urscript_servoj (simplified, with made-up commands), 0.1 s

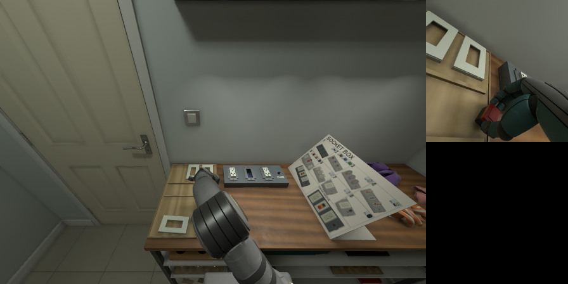R joints -61 36 -40 103 -19 30 77, 520 153 46, 0 0 -100, 86 -51 0, 26, tips 13 21 104, 20 59 105, 5 59 105. Torso joints 536. Base. Camera 28 159 677, 82 0 -57, 0 -100 0
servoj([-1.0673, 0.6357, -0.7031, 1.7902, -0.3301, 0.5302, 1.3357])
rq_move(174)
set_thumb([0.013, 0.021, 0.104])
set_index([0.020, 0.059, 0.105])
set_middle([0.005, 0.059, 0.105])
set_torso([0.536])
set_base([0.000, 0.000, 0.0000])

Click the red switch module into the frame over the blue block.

servoj([-1.0408, 0.5835, -0.7408, 1.7315, -0.3117, 0.6754, 1.3356])
rq_move(221)
set_thumb([0.014, 0.034, 0.101])
set_index([0.019, 0.054, 0.104])
set_middle([0.005, 0.052, 0.103])
